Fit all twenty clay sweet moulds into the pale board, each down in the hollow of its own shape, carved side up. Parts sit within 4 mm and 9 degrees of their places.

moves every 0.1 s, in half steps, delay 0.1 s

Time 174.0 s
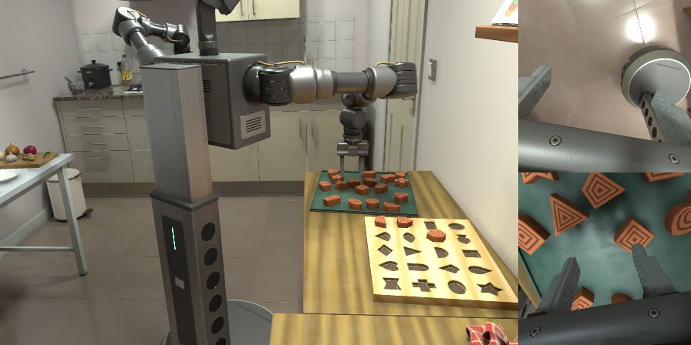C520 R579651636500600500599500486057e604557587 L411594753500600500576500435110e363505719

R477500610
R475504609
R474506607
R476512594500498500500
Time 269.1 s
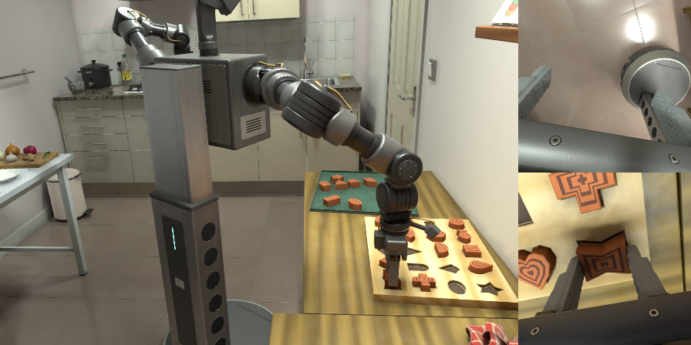C520 R573661477500600500483500402047e525553476 L411594753500600500576500435110e363505719

R500506500
hold
hold
R500500500500500500510
hold
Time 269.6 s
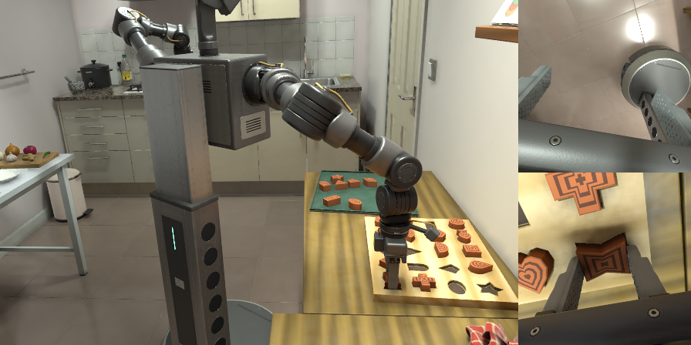C520 R573663477500600500483500402047e525555476 L411594753500600500576500435110e363505719

hold
hold
R500496500
R500478500
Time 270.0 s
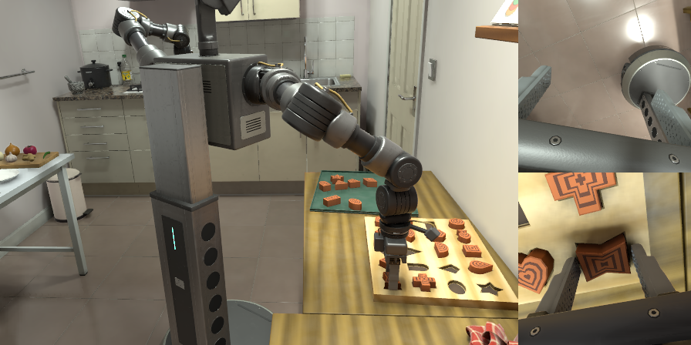C520 R573663477500600500483500402057e525555476 L411594753500600500576500435110e363505719

R501460503
R506454516500498500500e496476500
R511460534
R521472555500496500500
